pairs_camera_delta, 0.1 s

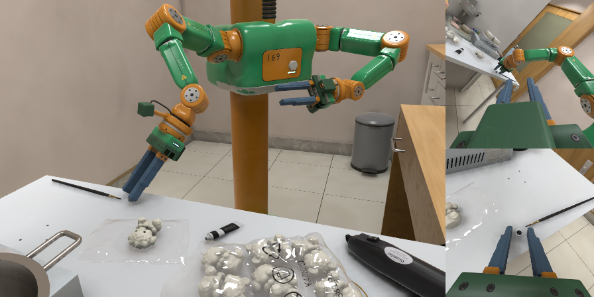R -185 86 670, -56 83 -7, -54 -30 79, 28. L 147 -131 802, -89 13 -43, -26 -93 27, 28. Camera 1039, -5 -93 -37

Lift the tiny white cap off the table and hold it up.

R: position x=-1 y=+1 z=+0 rotation rx=-0.1 ry=+0.0 rz=-0.1 | L: position x=+0 y=+0 z=+0
